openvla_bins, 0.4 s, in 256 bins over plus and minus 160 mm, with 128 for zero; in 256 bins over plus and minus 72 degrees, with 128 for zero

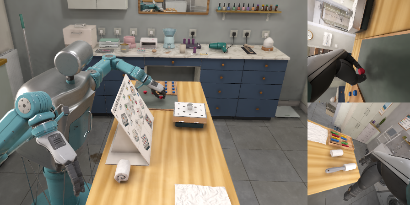R -234 208 741, -1 90 44, 71 32 -63, 96, tips 15 -12 123, 21 106 124, 4 106 125. L 47 -36 1715, 27 59 76, -91 -9 40, 9, tips 15 -29 124, 15 -63 125, 7 -44 67. Base. Camera 1588, 1 -90 -44

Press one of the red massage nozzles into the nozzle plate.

128 128 128 128 128 128 255 128 128 128 128 128 128 128 128 128 129 130 129 144 136 133 0 128 128 128 128 128 128 128 128 128 128 128 128
